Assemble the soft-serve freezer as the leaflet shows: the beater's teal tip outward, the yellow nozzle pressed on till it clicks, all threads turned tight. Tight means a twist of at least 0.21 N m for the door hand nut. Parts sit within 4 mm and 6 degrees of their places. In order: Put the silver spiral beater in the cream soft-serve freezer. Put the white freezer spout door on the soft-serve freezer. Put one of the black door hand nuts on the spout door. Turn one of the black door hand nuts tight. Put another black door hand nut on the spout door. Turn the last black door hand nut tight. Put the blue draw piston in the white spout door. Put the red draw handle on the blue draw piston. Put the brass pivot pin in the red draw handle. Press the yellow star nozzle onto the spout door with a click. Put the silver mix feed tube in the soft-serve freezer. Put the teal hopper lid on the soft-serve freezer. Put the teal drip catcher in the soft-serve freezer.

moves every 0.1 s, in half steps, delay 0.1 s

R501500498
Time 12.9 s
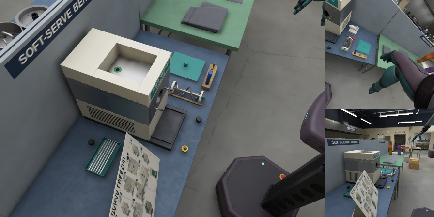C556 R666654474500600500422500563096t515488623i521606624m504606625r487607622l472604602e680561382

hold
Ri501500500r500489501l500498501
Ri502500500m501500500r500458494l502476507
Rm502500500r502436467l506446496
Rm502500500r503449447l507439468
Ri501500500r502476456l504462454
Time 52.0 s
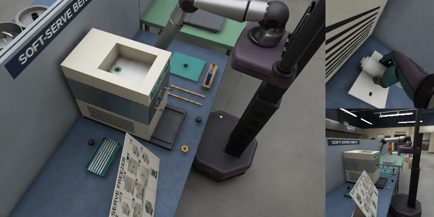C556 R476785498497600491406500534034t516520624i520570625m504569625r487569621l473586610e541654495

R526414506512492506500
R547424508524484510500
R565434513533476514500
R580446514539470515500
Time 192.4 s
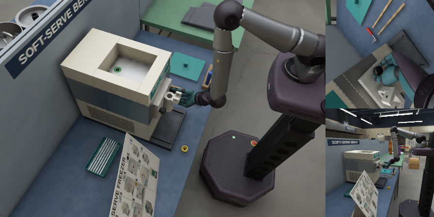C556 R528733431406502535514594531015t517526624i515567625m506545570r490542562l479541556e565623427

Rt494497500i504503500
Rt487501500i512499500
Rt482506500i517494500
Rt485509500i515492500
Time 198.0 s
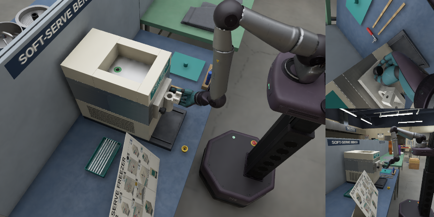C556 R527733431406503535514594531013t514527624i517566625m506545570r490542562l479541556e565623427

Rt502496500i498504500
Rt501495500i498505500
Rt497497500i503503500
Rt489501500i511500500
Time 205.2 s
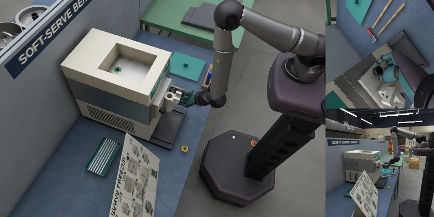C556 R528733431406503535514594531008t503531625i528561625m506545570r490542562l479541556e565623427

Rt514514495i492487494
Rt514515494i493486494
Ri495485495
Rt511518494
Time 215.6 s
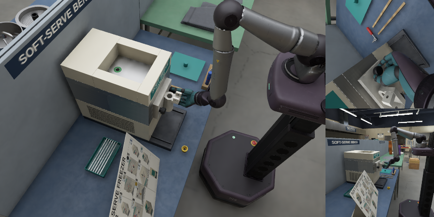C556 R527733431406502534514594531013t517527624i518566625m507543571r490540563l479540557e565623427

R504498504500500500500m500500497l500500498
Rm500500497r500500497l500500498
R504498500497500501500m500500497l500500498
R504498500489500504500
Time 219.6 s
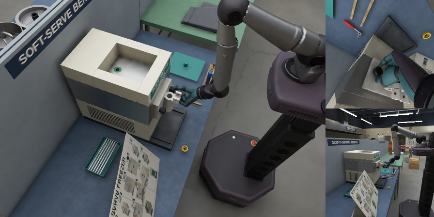C556 R527733431406503535499600491017t512523624i515566625m507545562r490543556l478542551e567617427

Rt502494500i500509500m500498507r500498506l501498505
R504498500t502498500i500505500m500498508r500498504l501499504
R524498492m499500506r500498507l501499506
R547498483m499501504
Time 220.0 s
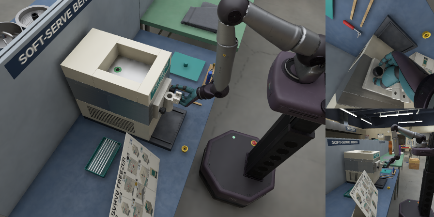C556 R528733431406503535499600490028t515517624i515576625m507543569r490541560l478540554e567617427

R565498477m500501503r500499505l500499504
R571496475l500500502
R573496476m500500501
R567498478
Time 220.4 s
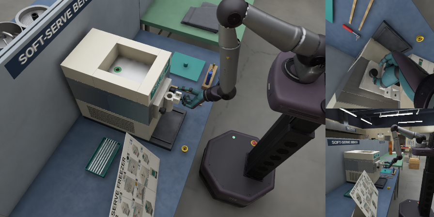C556 R536733428406503535499600490027t515518624i515576625m506544574r490540566l478539559e566619425

R548498484
R527498491
hold
hold
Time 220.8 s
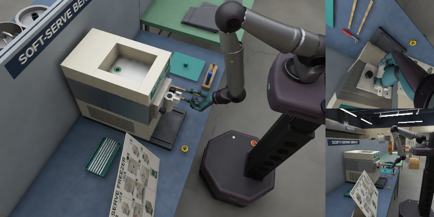C556 R545733425406503535499600490027t515518624i515576625m506544574r490540566l479539559e565621423

hold
hold
Rt500497501i500504501m500500504
Rt500488502i502514502m499503521
Rt500478500i505522500m498525542
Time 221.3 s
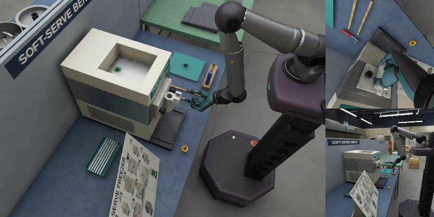C556 R545733425406503535499600490030t515516625i515578626m506543577r490540566l479539559e565621422

Rt500475498i508524498m498548544
Rt500481497m501557528
Ri504508498m502535509
Rm502520501
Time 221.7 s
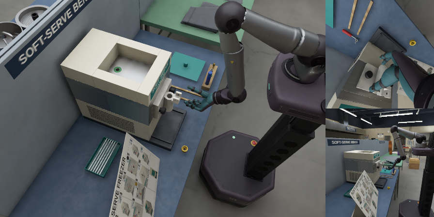C556 R545733425406503535499600490095t515489623i523605625m505594625r490540566l479539559e565621422

hold
R504496504497502501500t500505501i500493501m500493500
R512484515487516498500t500511501i500484501
R522468531476534495500t500515501i500485501m500489500
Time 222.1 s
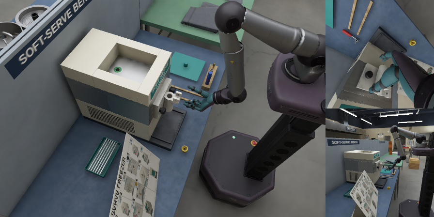C556 R545733425407503536499599489095t515491624i524601625m506600626r490540566l479539559e565621423

R528454543466546492500t500513500i500488500m500488500
R529450548462552492500t500512500i500488500m500488500
R530448551460552491500t500513500i500488500m500488500
R529448553458552490500t500508500i500494500m500492500
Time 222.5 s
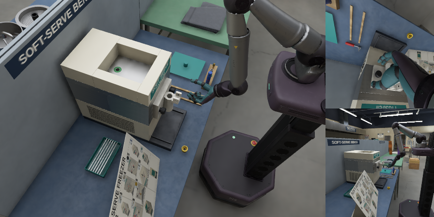C556 R549726433419516556499596471062t515507624i524583625m506585626r490540566l479539559e571610431

R529448553457550492500t500510500i500497500m500496499r500501499
R529448553457550492500t500502500i500497500m500496500r499500500
R528448555455550491500t500503500m500496500
R527448556453548492500t500507499i500495499m500495499
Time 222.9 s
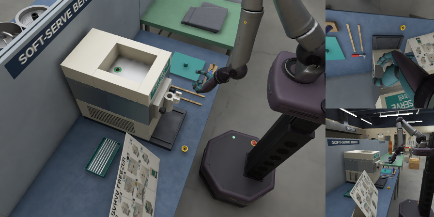C556 R555719442439535571492586450046t515516624i524577626m506578625r490540566l478539559e585593442

R527452561452548493500t501522496i499489498m500489497r500501498l501500498
R526462565452546493500t500504500i500497500m500497500r501500500l501500500
R525474571454546494500t500494501i500503501m500503501
R522486576454546494500r500500501
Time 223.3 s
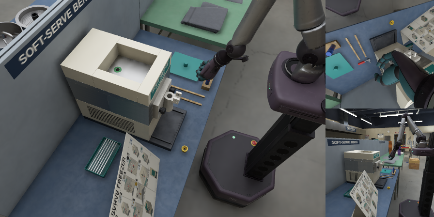C556 R560712452462558572479571432027t515528623i523570625m506571624r490540565l479539559e605579448

R520500580453548496500l500500501
R519510586452548498500
R519524590452548498500i500501500
R520532593452546498500
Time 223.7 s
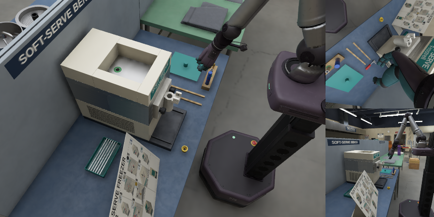C556 R564713465482577561461551424042t515519624i523575626m506576625r490540566l479539560e614576453

R523542588452546498500
R527550583452546498500
R535560574452548498500e498564584
R539568565453548499500
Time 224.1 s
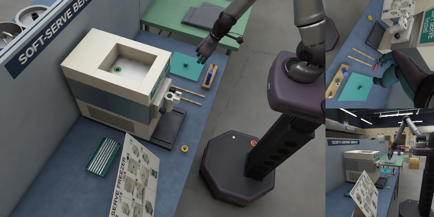C556 R567721479497592540441531425042t515518624i523575626m506576625r490540566l479539560e613582462

R547576553453548499500
R553584545453546499500
R557590538453546499500
R559592534453546499500
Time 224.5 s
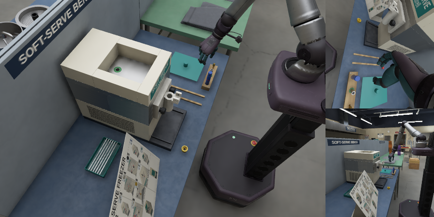C556 R575735487506599513422513438042t515518624i523575626m506576625r490540566l479539560e614595477

R555586528458544499500e531604576
R551574524462536499500e535592563
R535550515476524499500e525564539
hold
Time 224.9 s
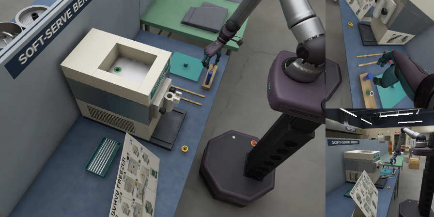C556 R584748491507599487410501457042t515518624i523575626m506576625r490540566l479539560e618612490

hold
hold
hold
hold
hold
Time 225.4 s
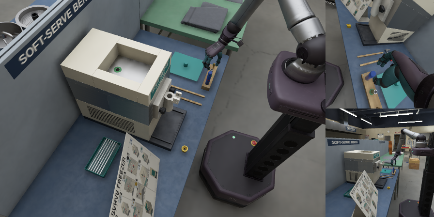C556 R585751492507598484408500460042t515518624i523575626m506576625r490540566l479539560e619617493

R500500496
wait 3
R501498498
hold
hold
R501520498500502500500t500503500i500498500m500499500
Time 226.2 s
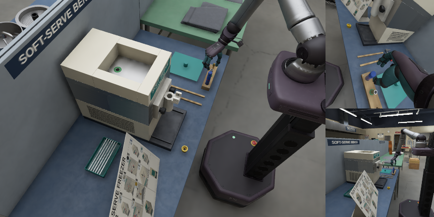C556 R585751492507598484408500460042t515518624i523575626m506576625r490540566l479539560e619617493

R502540496t500510498i500495499m500496499r500500498l500500498
R502552496t500504500i500498500m500499500r500500501l500500499
R501550498t501510498i500494499m500495499r500500498l500500498
R501546498t500496501i500501500m500500501r500500501l500500501
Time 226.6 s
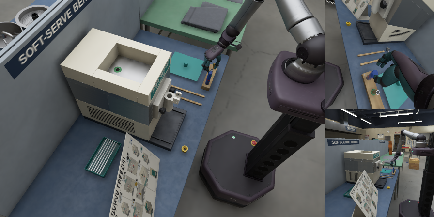C556 R585757491507598484408500461033t515524624i523572625m506573625r490540565l479539559e619621494

R502540496t500501501i500496500m500496501
R501530498t499500501i500497501m500497501
Rt500504500m500495500
Rt500505500i500495500m500495500
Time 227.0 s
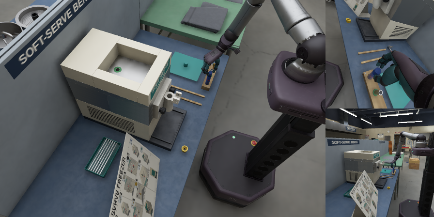C556 R585763491507598484408500461028t515526624i524568626m506569625r490540566l478539559e618628496

Rt500504500i500494500m500495500
Rt500504500i500494500m500495500
Rt500499500i500499500m500495500
Rm500495500
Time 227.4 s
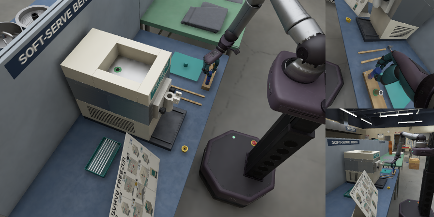C556 R585764491507598484408500461019t515529625i524563626m506563626r490540566l478539559e618629496

Rt500502499i500497499m500499499
R503500499t501512497i499493498m500498498r500500499l501500499
Rt501516496i499491498m500496498r500500497l501500497
Rt501516496m500495498
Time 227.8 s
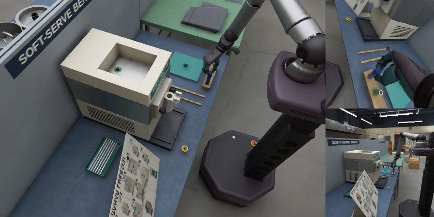C556 R585764492507598484408500461018t515529624i524562626m506562625r490540566l479539559e618629496

Rt501515496i499491498m500494498r500500497
Ri498490497m500493497r500500497l500500498
Rt502515495l501500498
R501484498t502516495r500500497l501501498
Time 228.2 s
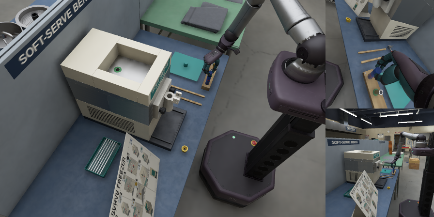C556 R585764492507598484408500461017t515530624i524562626m506562625r490540562l479540556e618629496

R501458498t502517495r500500497l500501498e508462493
R498430495500502500500i498490496l500500498
R493414492501506498500i498489496r500501497l500500498
R480406481504518496500t502520494i498488496m500492497l500501498
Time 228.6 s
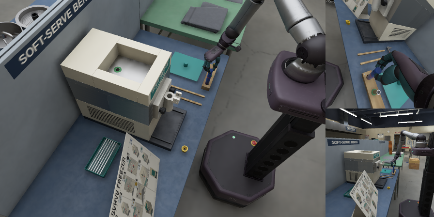C556 R585757491507598484408500461016t515530624i524562626m506562625r490540559l479540553e619624495

R462400469507534490500t503521493m499491496
R446396457512548486500r499501499e497382436
R434392449514556482500i498487496l500501499e494380423
R432390443514558482500r500502499
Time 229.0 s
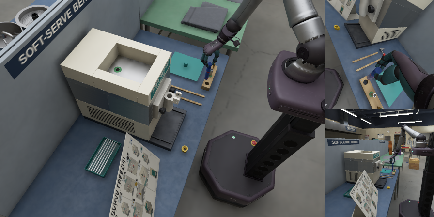C556 R578740487509599487402507480016t515531624i524562626m505561625r490541557l478541551e619606487

R431390442513560484500
R431388442513560488500
R430388440511560492500
R431386438511558496500
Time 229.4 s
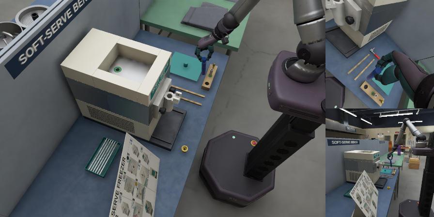C556 R566722478514599491402515516016t515531624i524562626m505561625r490543556l478542551e618588472

R429384437510556503500
R430386440509552509500
R432390443508548515500
R438396446507546517500i498487495m500492497
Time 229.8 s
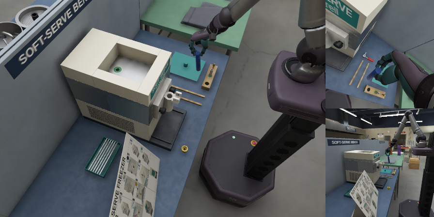C556 R554703468510599492412512546016t515531624i524562626m505561625r490543556l478542551e613573445

R441404443505544516500e515472360
R443410440505542516500e526480383
R445416432506544514500
R444418420504550513500
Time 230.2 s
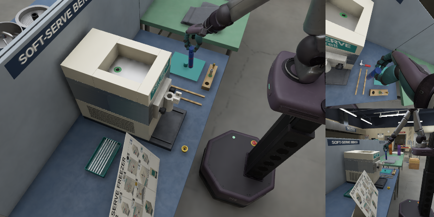C556 R544688459499600494426503567016t515531624i524561626m505561625r490543556l478542551e615567421

R445428400503556513500
R449440384501560512500
R452460377499564511500
R455480381497566510500
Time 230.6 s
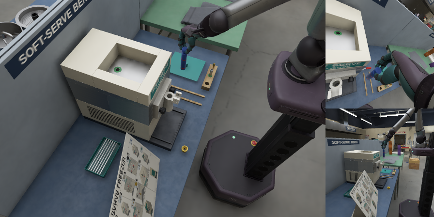C556 R534676443490599498451497587016t515531624i524561626m505561625r490543556l478542551e619566407

R457506391495566509500
R457532404495566506500
R459546417495562506500
R464550430495556506500
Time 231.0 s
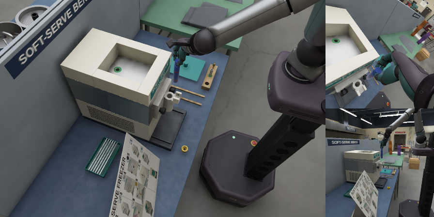C556 R526678425485599500488498599016t515531624i524561626m505561625r490543556l478542551e611571396

R474540449497544505500
R486524470
hold
hold
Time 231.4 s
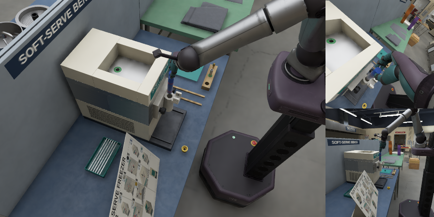C556 R522684416483598503511499599016t515531624i524561626m505561625r490543556l478542551e601580388

hold
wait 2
Ri497487495m501493497
R504498504
hold
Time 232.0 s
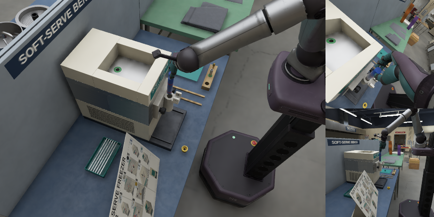C556 R521684416483598503512499599016t515531624i524561625m506561625r490543556l478542551e600580388

hold
R503496504
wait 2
R504500502
R504506502
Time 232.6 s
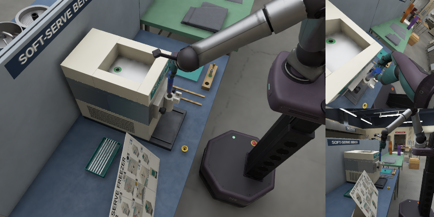C556 R522684417483598503512499599016t515531624i524562625m507561625r490543556l478542551e600580388

R504510502498500499500
R504512502
R504510502
R505512503498500499500
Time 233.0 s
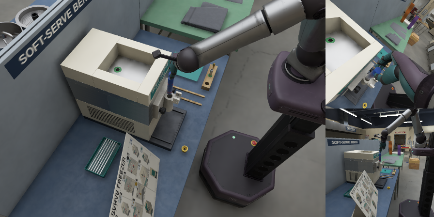C556 R522686417483599502512500599016t515531624i524562625m507561625r490543556l478542551e600581388

R505512503
R505512503
R504512502
R504512502
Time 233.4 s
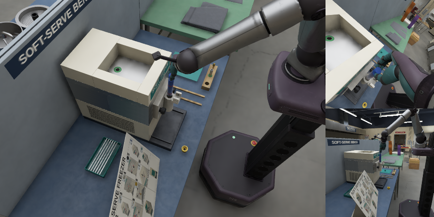C556 R522688417484599501512500599016t515531624i524562625m507561625r490543556l478542551e599581388

R504512502498500499500
R504512502
R504510502
R502510501
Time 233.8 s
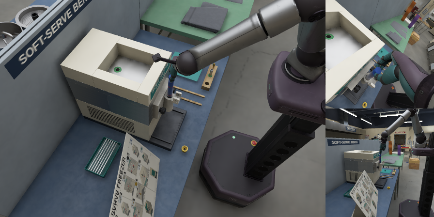C556 R522690417484599501512501599016t515531624i524562625m507561625r490543556l478542551e598582387

R502512501
R502512501
R504510502
hold
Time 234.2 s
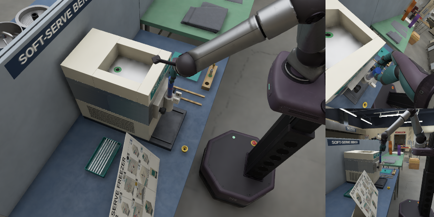C556 R522693417484599501512501599016t515531624i524562625m507561625r490543556l478542551e597583387

hold
hold
R504518502e488510501
R502538501m499494498e478520495
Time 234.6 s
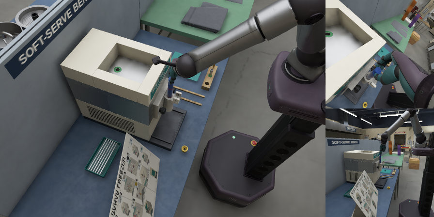C556 R522693417484599501512501599016t515531624i524562625m507561625r490543556l478542551e596584387

R504554502e471530490
R502558501502500501500e471534486
R504560500
R504558500
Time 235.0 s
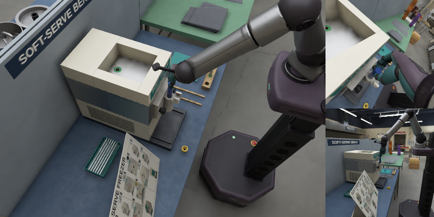C556 R522702417484599501512501599016t515531624i524562625m506561625r490543556l478542551e592588386

R504556500
R502550501
R502540501
R504528502
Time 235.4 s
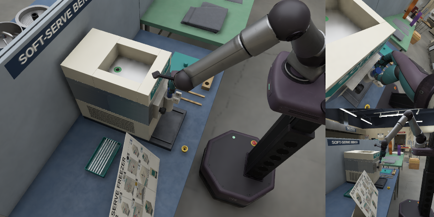C556 R522712417484599502512500599016t515531624i524562625m506561625r490543556l478542551e588594383

R504520502
R504518502
hold
hold
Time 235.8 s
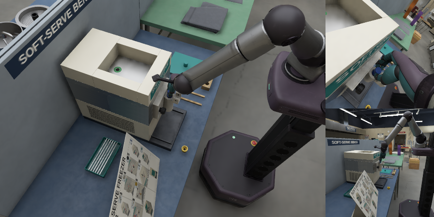C556 R522715417484599502512500599016t515531624i524562625m506561625r490543556l478542551e586597382

hold
R502498501
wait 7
Rt502520493
R504502502t501510497i499493498m500497499
R504504502499500502500t500499500i500501500m500501500
R505506503t500498500i500503500m500503500
Rt500496500i500505500m500505500
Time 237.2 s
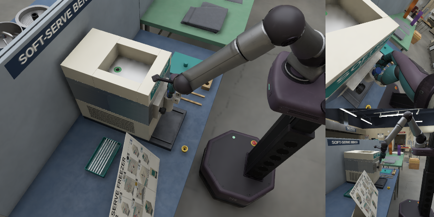C556 R522715417484599501512500599017t515530624i524562626m506561625r490543556l478542551e586597382

R504502502t500491500i500510500m500511500r500499502l500499502
Rm500509500r500499504l500499503
Rt500495500i500505500r500497505l501498506
R502496501t500499500r500499506l500499504
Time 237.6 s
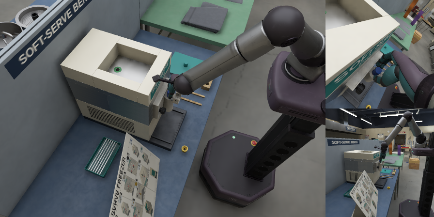C556 R522716417483599501512501599035t515522624i524572626m506571625r490542558l478541552e586597382

R502482501
R502466501r499501503l500500502
R504452502m501500500r500500502
R504450502r500500502
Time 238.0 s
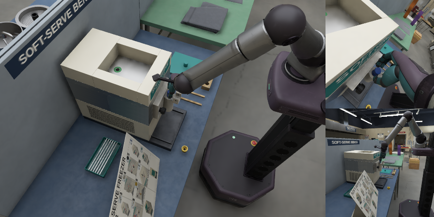C556 R522714417483599501512501599037t515521624i524573626m506573625r490541564l478540557e587596382

R504462502l500500501
Rr500500501
hold
Rl501499501
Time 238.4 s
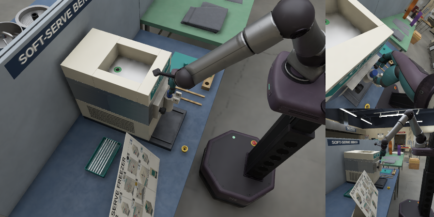C556 R522708417483599501512501599037t515521624i524573626m507573625r490541565l478540558e590592383

hold
hold
R536470531502484501500t500498500i500502500m500502500
R567442563502466501500
R593420585503452499500t500499500
